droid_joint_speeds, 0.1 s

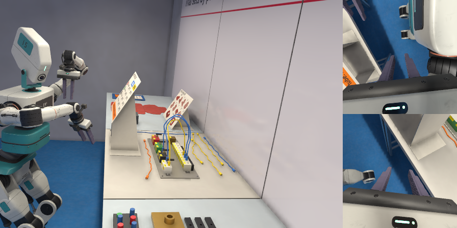R joints 107 39 -98 122 -86 54 17, 409 -2 101, 21 50 -84, 92 -38 0, 56. L joints 143 49 -80 121 -31 108 -1, 208 181 297, 0 -1 -100, -100 -5 0, 32. Torso joints 292. Base. Camera 939 -1644 752, -4 97 -25, 99 7 11

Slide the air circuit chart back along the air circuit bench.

[0.06, -0.27, -0.21, 0.17, -1.02, -0.25, 1.49, 0.57, -0.01, 0.01, 0.00, 0.02, -0.01, -0.01, 0.00, 0.75, 0.005, 0.000, 0.000, 0.00]
